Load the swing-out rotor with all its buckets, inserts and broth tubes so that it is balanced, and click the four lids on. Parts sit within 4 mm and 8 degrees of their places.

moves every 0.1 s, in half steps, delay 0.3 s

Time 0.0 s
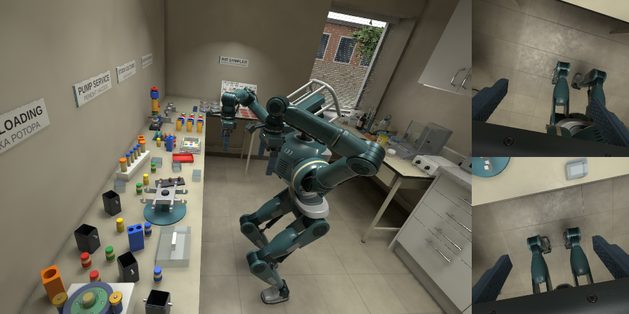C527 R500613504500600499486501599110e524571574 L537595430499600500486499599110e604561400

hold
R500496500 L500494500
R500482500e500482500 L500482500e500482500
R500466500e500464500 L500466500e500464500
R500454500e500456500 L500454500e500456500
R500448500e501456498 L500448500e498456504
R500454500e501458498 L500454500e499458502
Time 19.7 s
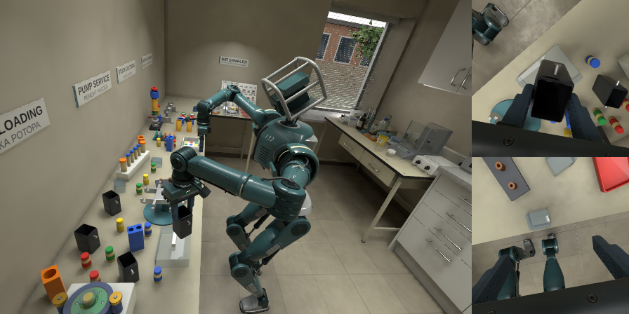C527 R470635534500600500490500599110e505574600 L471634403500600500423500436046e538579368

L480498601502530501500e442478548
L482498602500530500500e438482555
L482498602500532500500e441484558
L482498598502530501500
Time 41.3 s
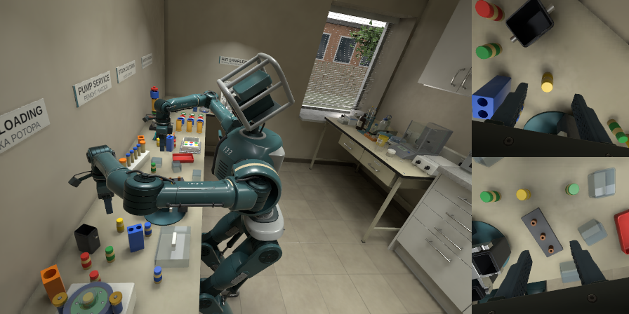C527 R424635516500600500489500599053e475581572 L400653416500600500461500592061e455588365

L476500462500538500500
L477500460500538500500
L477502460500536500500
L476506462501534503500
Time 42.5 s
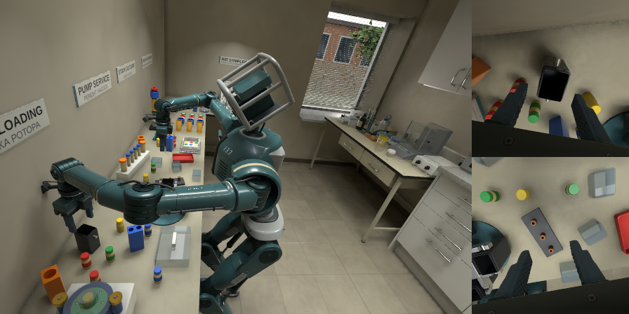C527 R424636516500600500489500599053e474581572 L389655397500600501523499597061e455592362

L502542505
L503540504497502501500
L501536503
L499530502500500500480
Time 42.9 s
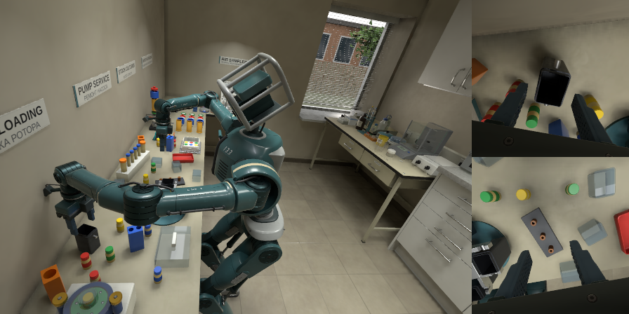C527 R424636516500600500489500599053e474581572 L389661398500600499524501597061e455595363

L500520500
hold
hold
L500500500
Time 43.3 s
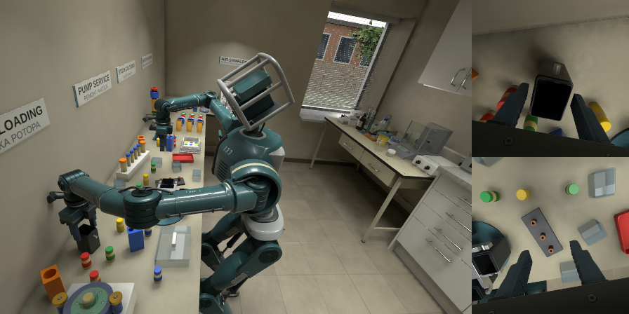C527 R424636516500600500489500599053e474581572 L389668399500600499524501597049e455598364

hold
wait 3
R498488510500508500500 L500478500
R496476522500518500500 L500452500
R493474543500526500500 L500424500
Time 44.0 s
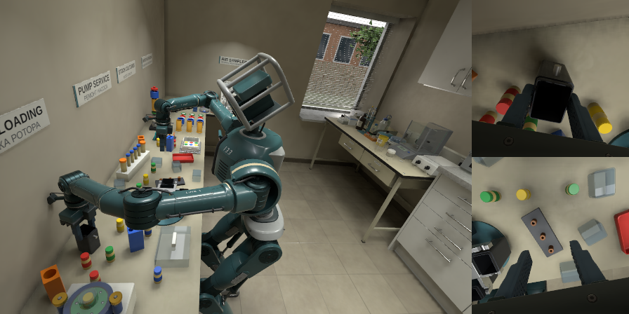C527 R424636516500600500489500599053e474581572 L389668399500600499524501597046e455598364

R490484562500532500500 L502408501
R488492572500536500500 L505400504500496500500
R488498572500536500500 L515402511500492500500
R488500572500536500500 L535418523500490500500e515452487
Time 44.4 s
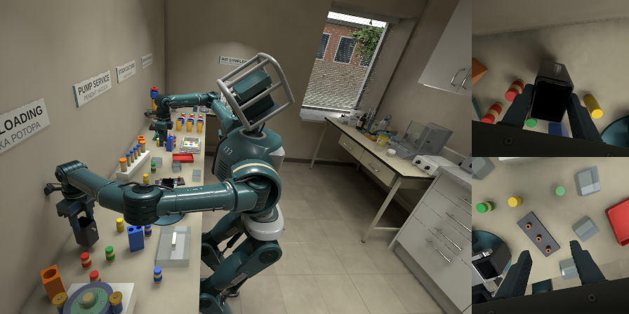C527 R422631525500600500508500600053e479582575 L389653398500600499524501597046e455591363

R487500574500536500500 L559438539500488500500e518456480
R486500575502536501500 L574466549500486500500e521470475
R487500574502536501500 L581488554501486498500e517480479
R488500572500536500500 L582498555501486498500
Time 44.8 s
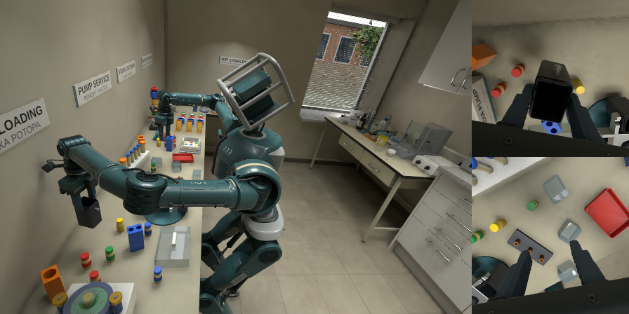C527 R420631542500600499535501594053e485586578 L397635404499600499517502599046e458581360

R487500574500536500500 L585500558501486498500
R487500574502536501500 L583500557500488500500
R487500574502534501500 L581500558500488500500
R487500574500536500500 L583502557503486499500
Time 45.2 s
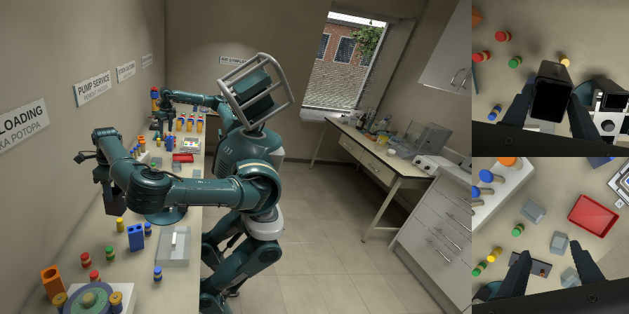C527 R417631558500600499560501580053e488588580 L415633416500600499506501600046e461577356

R487500574500536500500 L583502557503486499500e499482517
R487500574502536501500e495494497 L578504555500488500500
R489500574502536501500e491486496 L568508548500490500500
R487500574502536501500e487490494 L549514532500492500500
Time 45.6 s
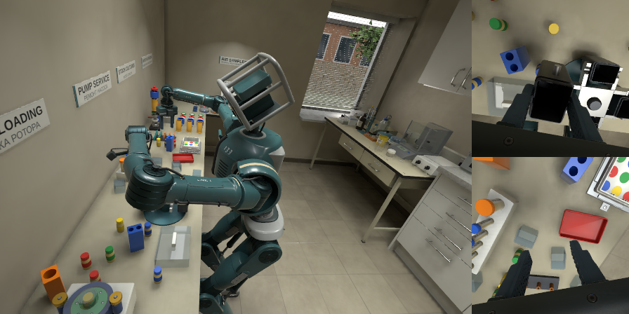C527 R415631575500600499580500560053e489589580 L434634429499600500496500600046e462574358

R486504571502536501500 L525516517500494500500
R487518569500536500500 L510512507
R490532562500536500500
R494550546502536501500
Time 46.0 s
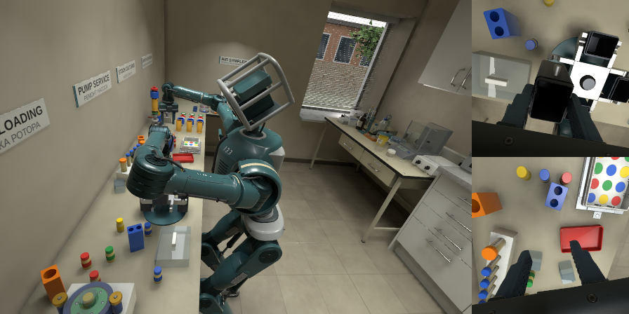C527 R412631591500600499593500536053e486587579 L445636436499600500489500599046e460572363

R496564527502534501500
R497568512500532500500
R498564504500532500500
R501548498500524500500
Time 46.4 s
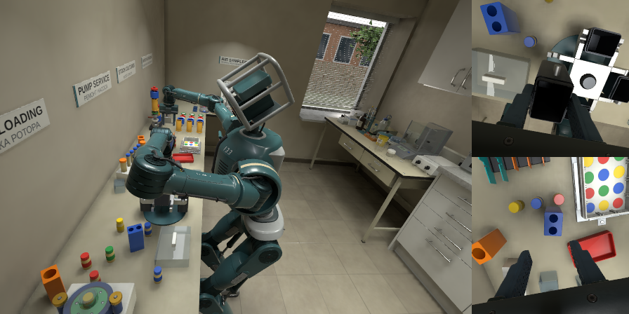C527 R411642601500600500600500509053e482589577 L445637436499600500489500599046e460572363

R503532499500514500500 L500498500
R500516500499508502500
hold
hold
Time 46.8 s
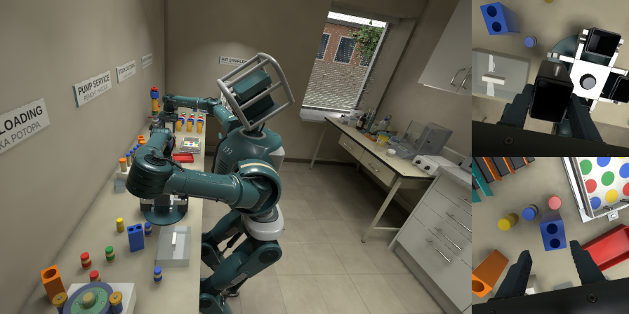C527 R411653602501600500600499491053e481592577 L445637436499600500489500599046e460572363

hold
hold
L499520502
L500542504498498499500
L500558504
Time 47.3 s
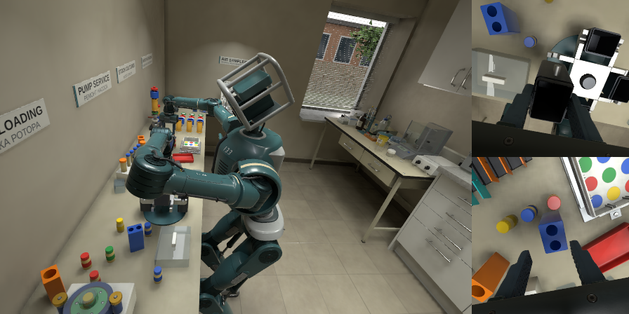C527 R411653602500600499599500489053e482592577 L445637436499600500489500599046e460572363

L497564501
L500568500
L500564500
L500548500
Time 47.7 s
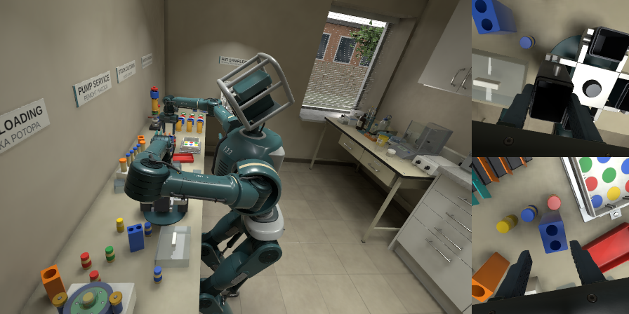C527 R411653602500600499599500489053e482592577 L445649437499600499488501599046e457578364

L500530500
L501522498
L500518500
L499510502
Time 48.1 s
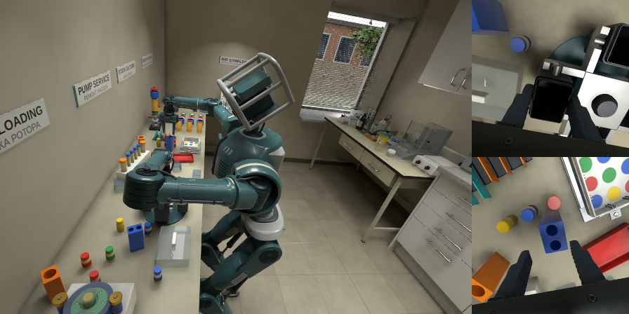C527 R411653602500600499599500489053e482592577 L445660437499600499489501599046e455583365

hold
L500500500
hold
hold
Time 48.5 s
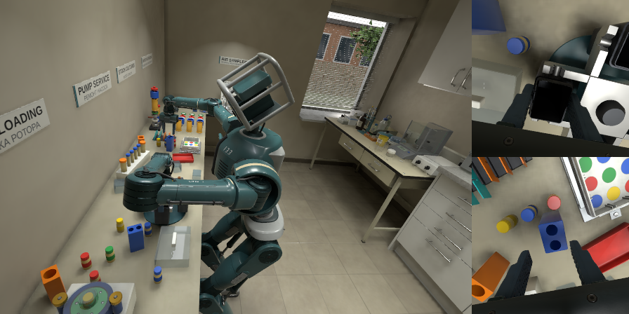C527 R411653601500600499599500489053e482592577 L445663437499600499489501599046e455586366

R502502501
R505512504501500498500
R508522506 L500500500500500500510
R506528505 L500500500500500500507
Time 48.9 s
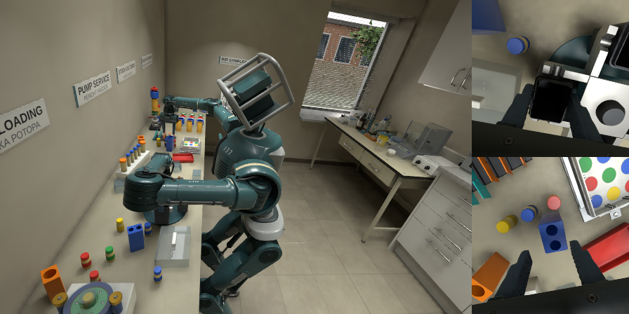C527 R411653602500600499599500489053e482592578 L445663437499600499489501599046e455586366

R508530506
R505526504501502498500
R502522501501502498479
R498512499
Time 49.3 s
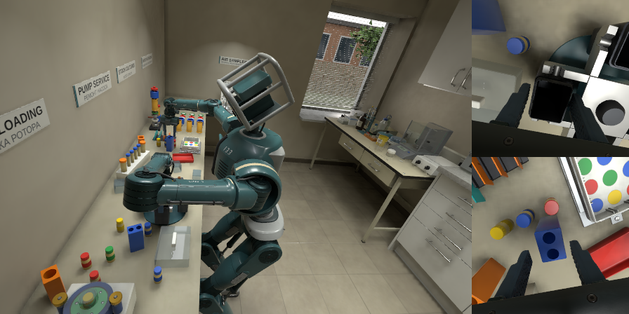C527 R413659603501600500599499489053e482594578 L445663437499600499489501599053e455586366

R500506500
hold
hold
hold
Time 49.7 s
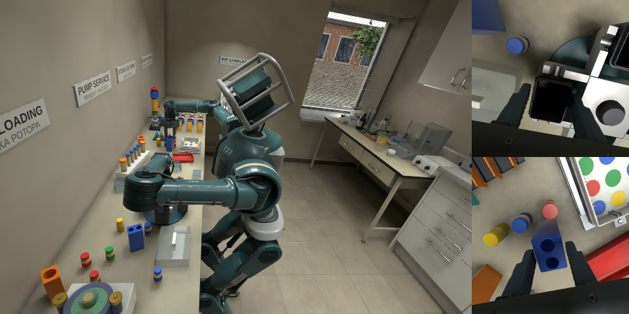C527 R413662603501600500599499488037e481594577 L445663437499600499489501599053e455586366

hold
hold
hold
hold
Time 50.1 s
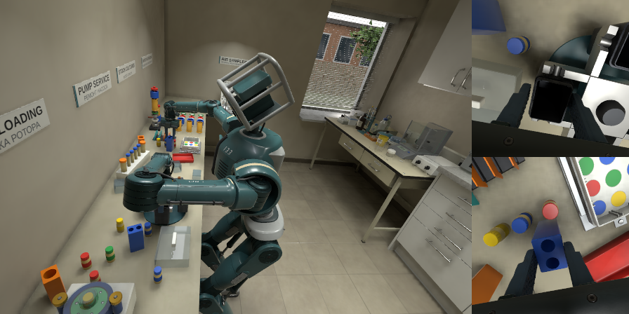C527 R413662603501600500599499488037e481594578 L445663437499600499489501599053e455586366

hold
hold
R500478500 L500478500e504480502
R500452500 L497456496500498500500
